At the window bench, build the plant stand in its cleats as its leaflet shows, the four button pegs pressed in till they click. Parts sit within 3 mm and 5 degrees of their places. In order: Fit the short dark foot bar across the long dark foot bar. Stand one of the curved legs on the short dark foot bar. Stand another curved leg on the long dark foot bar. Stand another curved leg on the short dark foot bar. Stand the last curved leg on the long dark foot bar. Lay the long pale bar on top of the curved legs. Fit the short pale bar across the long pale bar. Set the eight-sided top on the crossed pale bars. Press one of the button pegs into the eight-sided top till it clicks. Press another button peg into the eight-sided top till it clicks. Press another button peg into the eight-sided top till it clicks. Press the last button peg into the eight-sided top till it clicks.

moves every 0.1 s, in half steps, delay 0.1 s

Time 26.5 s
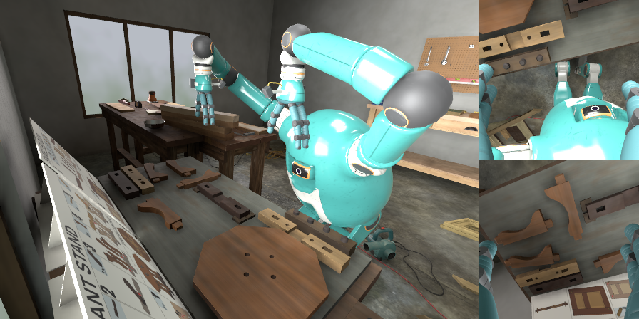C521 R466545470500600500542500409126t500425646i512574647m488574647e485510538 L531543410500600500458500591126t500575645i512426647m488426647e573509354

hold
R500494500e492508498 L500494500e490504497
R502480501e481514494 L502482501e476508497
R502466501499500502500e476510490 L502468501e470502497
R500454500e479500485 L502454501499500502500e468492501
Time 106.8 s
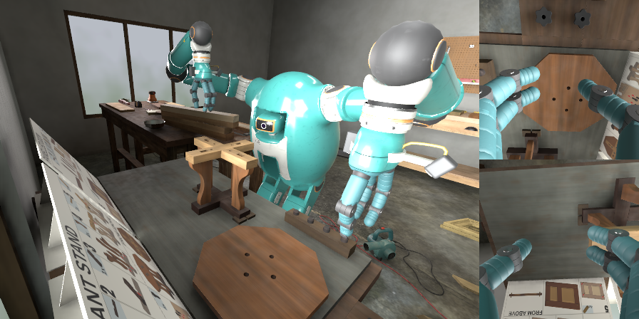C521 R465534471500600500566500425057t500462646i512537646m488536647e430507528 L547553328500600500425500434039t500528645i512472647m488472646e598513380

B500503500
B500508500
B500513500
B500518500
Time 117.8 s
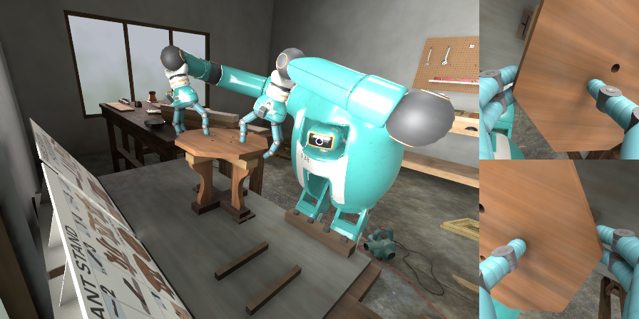C521 R464553439530594485415534541069t500457646i512542646m488542647e469508518 L511554415470594515416466543067t500538646i512453647m488453647e575517351

R502510501 L498510499
R503508499 L500508500
hold
hold
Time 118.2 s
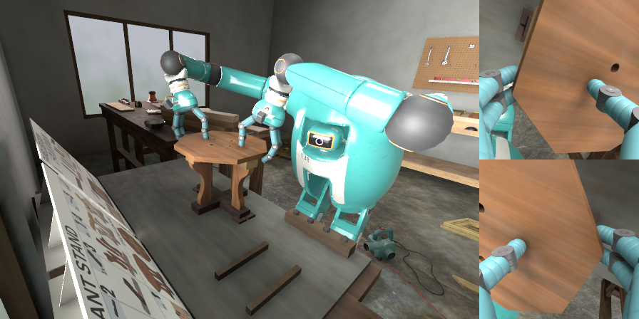C521 R464555439530594485415534541069t500457646i512543646m488542647e469509518 L511555415469594515416466543067t500538646i512454646m488454647e575518351

hold
R497500501t500491500i500507501m500504500 L501504498t500502500i500503500m500503500
R495500503t500488500i500510501m500507500 L505504497t500507500i500499500m500499500
R491498503t500487499i500511500m500509500 L510502495t500512500i500495500m500495500
R487496507t500495500i500505500m500507500 L513498493t500513500i500493500m500493500
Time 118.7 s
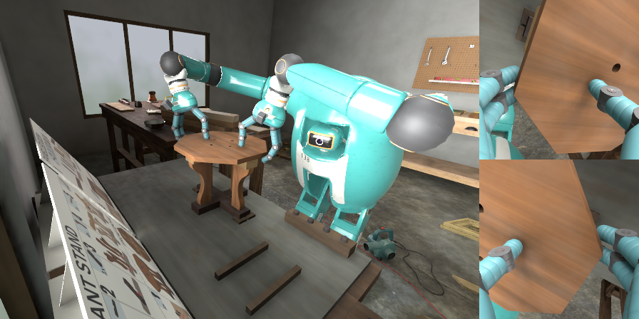C521 R464555439530594485415534541083t500448646i512549647m488546647e469509518 L512556415470594515416466543070t500542646i512454646m488454647e576518350

Rt500501500i500501499 Lt500511499
R497498501m500502500 Lt500505499
Rt500502500
hold
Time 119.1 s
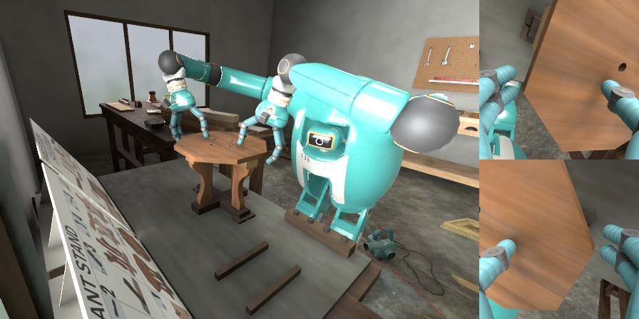C521 R462555440530594485415534541087t500447645i512552646m488551647e469508518 L513555414470594515416467543088t500553645i512448646m488448647e576518350

hold
Lt500503502i500497501m500496501
Lt500510502i500489501m500489501
Lt500517501i500483501m500485501
Lt500516500i500482500m500485500
Li500488499m500488499
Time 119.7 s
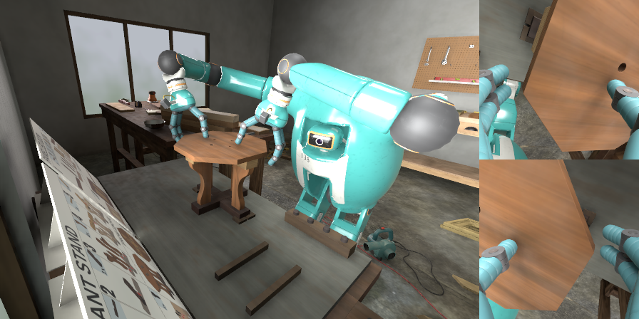C521 R462555440530594485415533541087t500447645i512552646m488551647e469508518 L513555414470594515416467543114t500566647i512435648m488436648e576518350

Lt500507499
Lt500503499
hold
R497494501 L502496501t500496500i500504500m500504500
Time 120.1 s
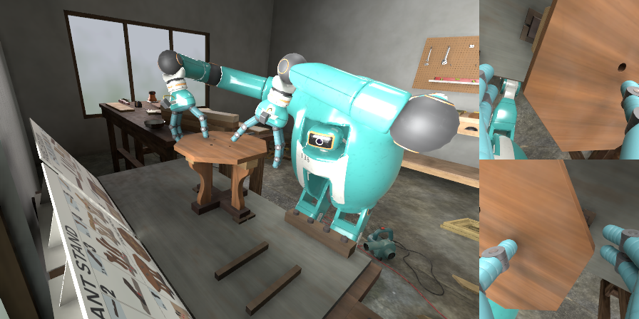C521 R462555440530594485415533541087t500447645i512552646m488551647e469508518 L513555414470594515416467543126t500575646i512426647m488426647e576518350

R495468503 L505470497t500489500i500512500m500512500
R487444509501500503500 L512442495t500489500
R465446525505500510500e506472500 L528422490500490494500t500490499i500510499m500510499
R443466543509500519500 L547422483498480485500t500493499i500510499m500510499
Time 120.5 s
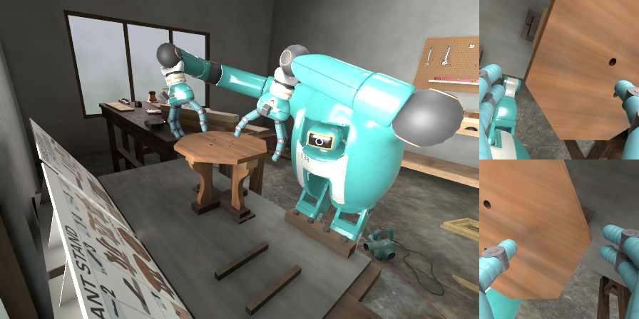C521 R460547441528595486415532541087t500447645i512552646m488551647e470505518 L515547413470594515415467542109t500564646i512438647m488438647e578511350

R426502557512502523500 L570456476498474480500t500494500i500511500m500511500
R418534562512502523500 L587500468498472479500t500494500i500512500m500512500
R418550562510500522500 L583544467498474480500t500494500i500512498m500512498
R421552559510500522500 L572574472497476484500t500493499i500512494m500512494
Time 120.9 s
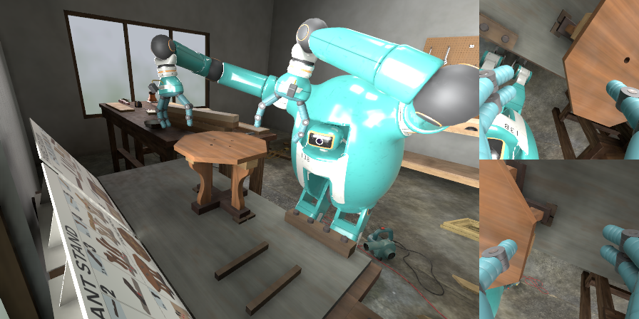C521 R443549454513599493411514544087t500447645i512552646m488551647e471505523 L532540408481598509405480525089t500557646i512450647m488450647e586507345

R434544551509500518500 L557594480497478484500t500492500i500513489m500513489
R451528537507500513500 L540602485498482487500t500491500i500513486m500513486
R473516521504500508500 L528608490497482489500t500491496i500511489m500511489e512548489
L521610492495482488500t500491492i500510494m500510494
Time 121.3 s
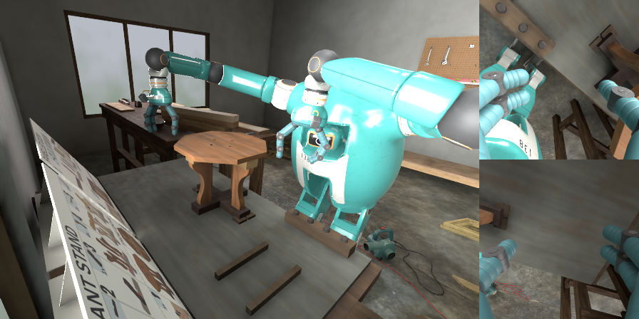C521 R429557464501600499410501544087t500447645i512552646m488552647e471507525 L543562404491599505401491509063t500547646i512467634m488467634e591517341

L514610494495484488500t500491489i500510498m500510498
L508608496497486491500t500488488i500511500m500511500
L503588499497488495500t500489491i500505500m500505500
L500562500497492497500t500491495i500505500m500505500
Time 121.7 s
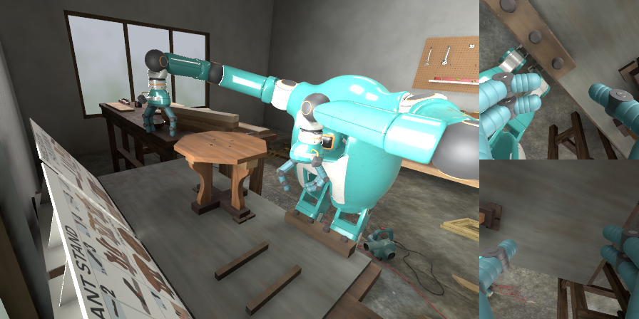C521 R429558464501600500410501544087t500447645i512552646m488552647e471507525 L547586403499600501400499498037t500534633i512479631m488479631e590530342

L500532500t500494498
L500510500t500495500
L500500500500500500500t500492500
hold
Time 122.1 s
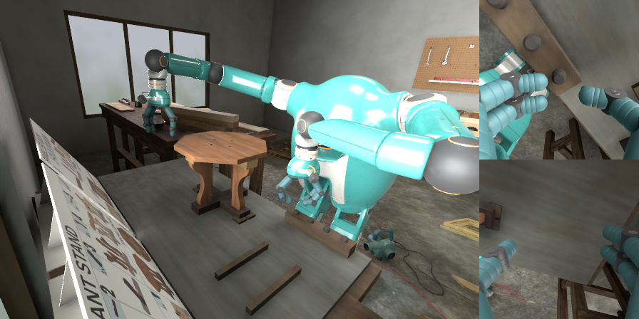C521 R429557464500600500410501544087t500447645i512552646m488552647e471507525 L547592403500600500400500495026t500525630i512482631m488482631e590533342

Lt500495500
L500500500t500500499i500502499m500502499
L500512500t500498500i500501500m500501500
L497534501t500498499i500502499m500502499
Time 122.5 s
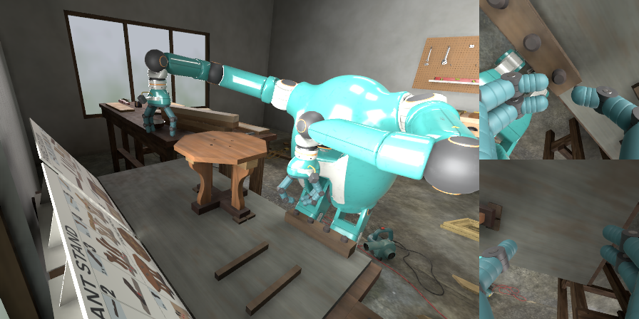C521 R429558464501600500410501544087t500447645i512552646m488552647e471507525 L547592403500600500400500495020t500520629i512483630m488483630e590533342

L497544503501500498500t500498500i500499500m500499500
L499536502
L500522500
L500510500
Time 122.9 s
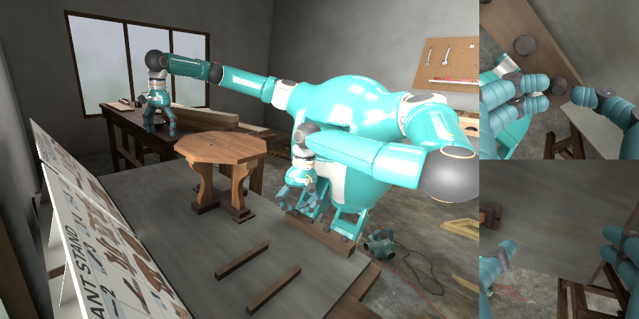C521 R429558464501600500410501544087t500447645i512552646m488552647e471507525 L546600403501600500400501495018t500518629i512483630m488483630e590538343

hold
hold
Lt500496500i500504500m500504500
Lt500495500
Li500504500m500504500
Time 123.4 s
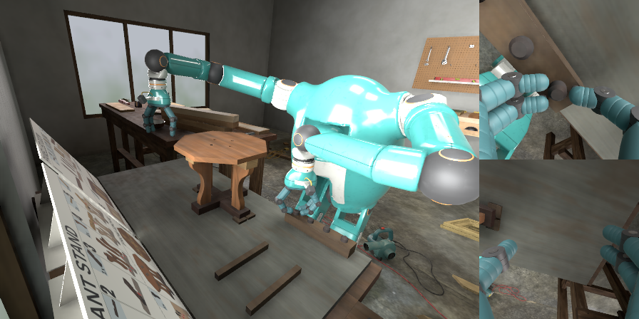C521 R429558464501600500410501544087t500447645i512552646m488552647e471507525 L546600403501600500400501495014t500516629i512485630m488485630e590538343

Lt500497500i500504500m500504500
Lt500500499i500501500m500501500
Lt500496497i500503498m500504498
Lt500493495i500506497m500506497
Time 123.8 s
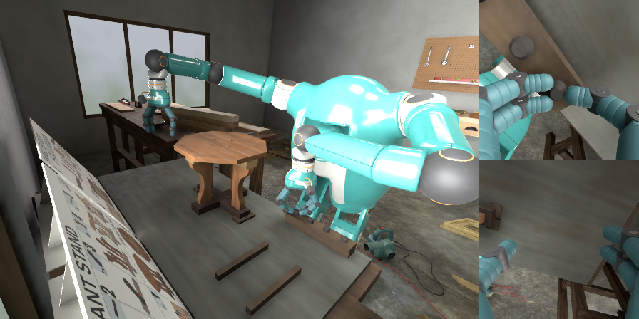C521 R429558464501600500410501544087t500447645i512552646m488552647e471507525 L546600403501600500400501495010t500514629i512487630m488487630e590538343

hold
Lt500492496i500507497m500507497
L500498500
L500494500i500508496m500508496
L500486500t500492496
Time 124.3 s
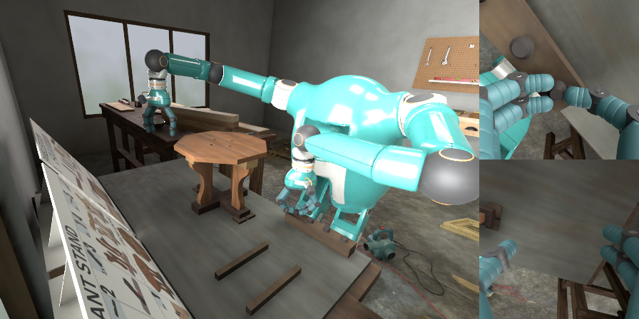C521 R429558464501600500410501544087t500447645i512552646m488552647e471507525 L546600403501600500400501495008t500513628i512487630m488487630e590538343

L500478500
L500458500
L500436500m500508496
L497412503e490440499
